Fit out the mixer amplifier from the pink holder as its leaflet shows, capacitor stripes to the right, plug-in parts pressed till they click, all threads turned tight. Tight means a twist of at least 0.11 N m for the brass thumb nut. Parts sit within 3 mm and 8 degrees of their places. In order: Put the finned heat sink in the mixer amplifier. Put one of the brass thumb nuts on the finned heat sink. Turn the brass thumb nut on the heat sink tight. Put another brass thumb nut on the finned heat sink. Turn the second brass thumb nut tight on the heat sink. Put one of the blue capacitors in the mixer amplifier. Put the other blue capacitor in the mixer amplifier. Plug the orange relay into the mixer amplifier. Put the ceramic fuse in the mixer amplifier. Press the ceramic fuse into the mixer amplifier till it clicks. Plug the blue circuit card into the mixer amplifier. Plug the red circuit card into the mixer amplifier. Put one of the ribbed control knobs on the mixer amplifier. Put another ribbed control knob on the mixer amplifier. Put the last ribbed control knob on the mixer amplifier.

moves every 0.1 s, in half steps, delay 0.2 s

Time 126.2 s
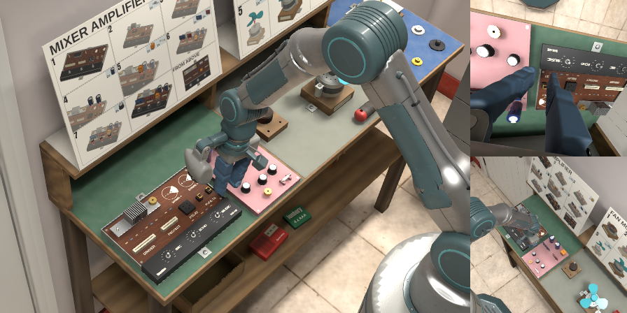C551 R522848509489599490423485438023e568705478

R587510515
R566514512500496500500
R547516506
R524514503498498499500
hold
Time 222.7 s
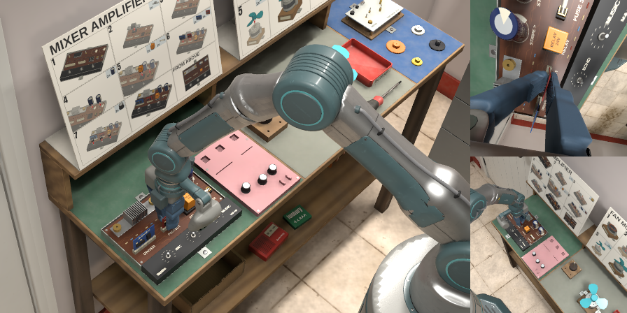C551 R493855490501600500572500431004e548717464

hold
R503504500
R503494500
R503492500
hold
hold
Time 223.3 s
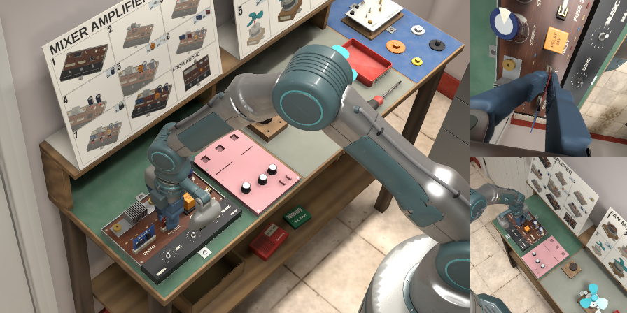C551 R493855490501600500572499431004e548717464

R503492500501500501522
hold
hold
hold
hold
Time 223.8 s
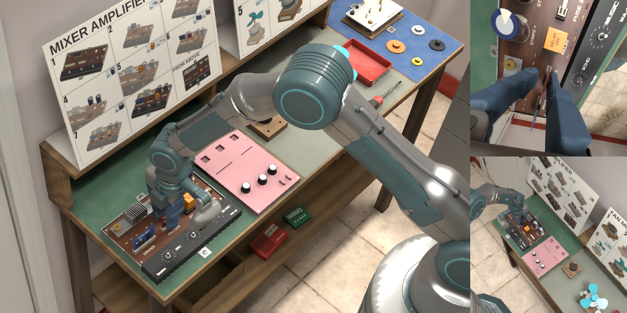C551 R493855490501600501572500431028e548716463

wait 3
R504496499
R504490499
R504472499
R507452502
R527444513
R550452530
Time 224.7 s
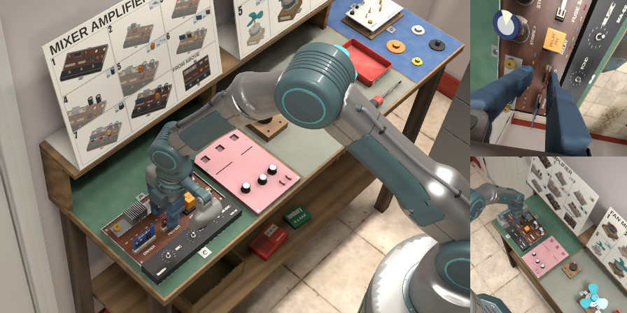C551 R493853490501600501572500431028e549715463

R575470544
R588488555
R595498556
R595502556499500499500
R595506556
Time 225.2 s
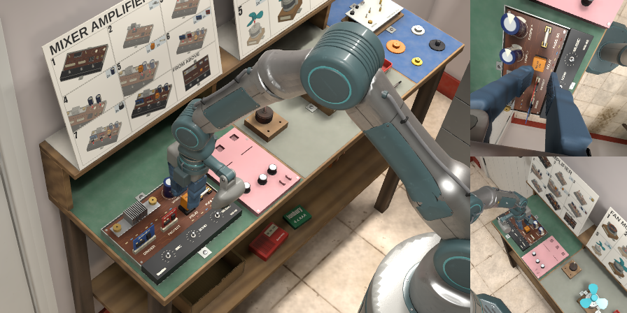C551 R506844497500600501572500431028e559705466

R593510555
R585516552
R577520546
R557528531
R536526521
